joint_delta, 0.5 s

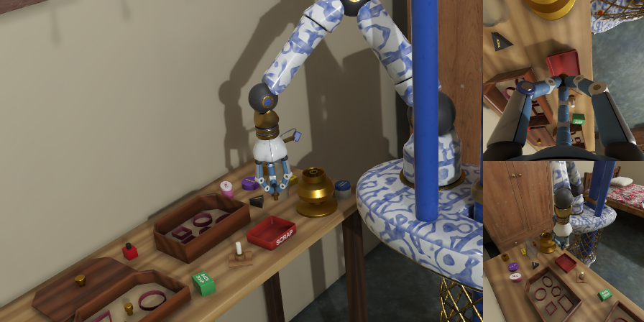R joints -11 30 45 117 -30 45 -77, 330 297 141, 0 0 -100, -87 49 0, 7, tips 0 -12 146, 10 5 146, -9 5 146. Torso joints 521. Base. Camera -974 1149 978, 78 -46 -43, -55 -82 -13

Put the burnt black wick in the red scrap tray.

R428552468465464486558493t500512494i485491490m515491491 B500500500
